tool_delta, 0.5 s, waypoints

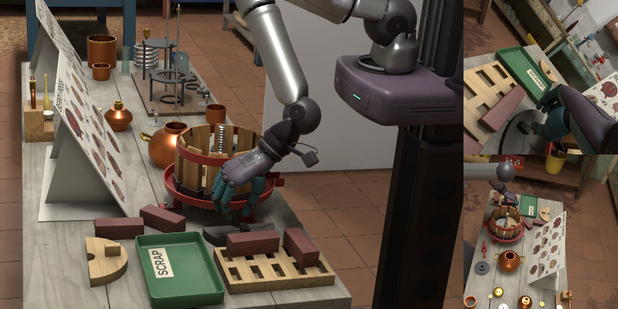R 52 720 1402, -10 99 12, -90 -4 -43, 26, tips 15 26 124, 21 67 125, 4 67 125, -12 67 121, -28 69 109. Base. Camera 799, 2 39 92, 100 -6 0

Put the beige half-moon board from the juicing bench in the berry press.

R490642503491507414500t500500500i500500500m500500500r500499500l500500500 B500500500
